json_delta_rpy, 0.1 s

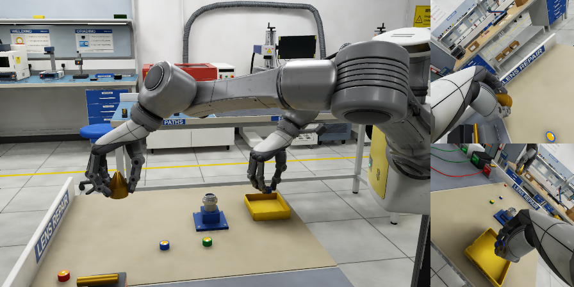R 430 163 894, 0 1 -100, 84 55 1, 14, tips 16 35 134, 25 65 136, 7 65 135, -11 59 131. L 719 440 987, 0 0 -100, -98 -21 0, 30, tips 15 -28 134, 25 -72 136, 6 -75 135, -11 -67 131. Camera 396 1100 1282, 18 -94 -28, -98 -18 0

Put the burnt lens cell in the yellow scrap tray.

{"right": {"position": {"x": -0.2, "y": 0.0, "z": -4.1}, "grip": 0.00}, "left": {"grip": 0.14}}
